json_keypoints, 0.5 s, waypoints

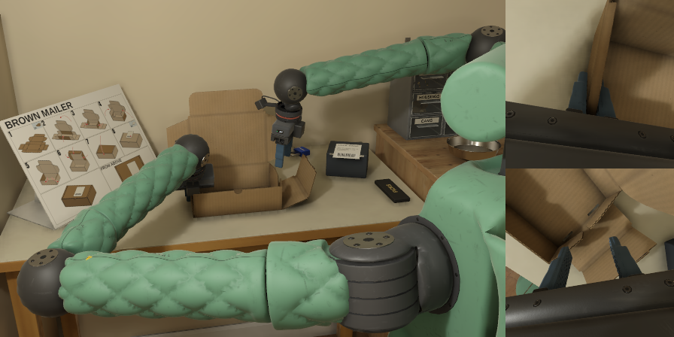R 763 41 123, 20 1 -98, 68 -72 13, 54. L 838 279 27, 55 -15 -82, -26 -97 0, 9. Camera -534 713 698, 84 -38 -38, -42 -91 -2
{"right": {"points": [739.8, 39.9, 240.3, 738.1, 67.6, 117.8, 788.7, 14.5, 127.5]}, "left": {"points": [772.5, 297.1, 126.0, 834.4, 265.3, 27.2, 841.9, 293.4, 27.1]}}

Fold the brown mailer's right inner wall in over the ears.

{"right": {"points": [706.5, 2.4, 249.9, 747.5, 31.0, 136.5, 758.7, -29.7, 142.1]}, "left": {"points": [771.8, 296.8, 118.2, 836.2, 264.8, 21.1, 843.6, 292.5, 21.1]}}
